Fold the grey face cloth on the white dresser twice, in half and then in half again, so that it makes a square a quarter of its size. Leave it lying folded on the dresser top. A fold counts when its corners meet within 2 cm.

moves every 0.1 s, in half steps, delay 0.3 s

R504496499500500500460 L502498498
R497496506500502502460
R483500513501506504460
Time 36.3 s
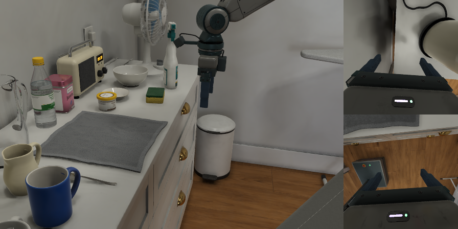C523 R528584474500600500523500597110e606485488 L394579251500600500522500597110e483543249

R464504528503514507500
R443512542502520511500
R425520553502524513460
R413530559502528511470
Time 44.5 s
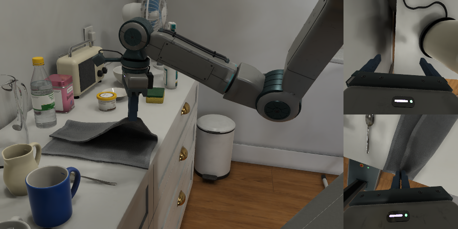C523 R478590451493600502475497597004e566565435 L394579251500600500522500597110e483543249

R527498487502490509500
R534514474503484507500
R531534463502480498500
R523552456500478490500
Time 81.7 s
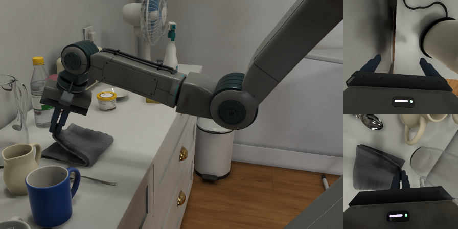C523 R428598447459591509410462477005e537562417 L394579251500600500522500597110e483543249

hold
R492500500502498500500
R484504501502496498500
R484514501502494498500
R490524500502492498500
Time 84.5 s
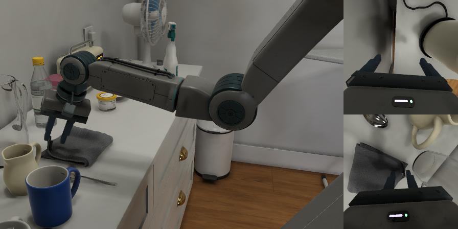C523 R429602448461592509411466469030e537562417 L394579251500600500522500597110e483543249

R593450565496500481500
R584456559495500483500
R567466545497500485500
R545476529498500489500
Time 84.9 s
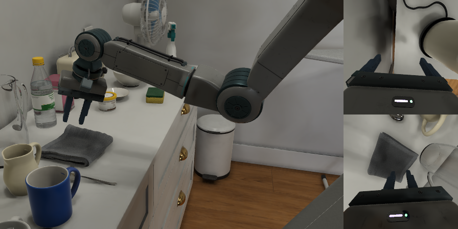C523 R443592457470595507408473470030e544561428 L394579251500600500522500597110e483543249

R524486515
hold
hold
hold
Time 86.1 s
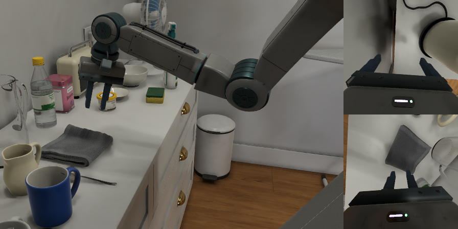C523 R452588463476597506407479471030e548560435 L394579251500600500522500597110e483543249

done
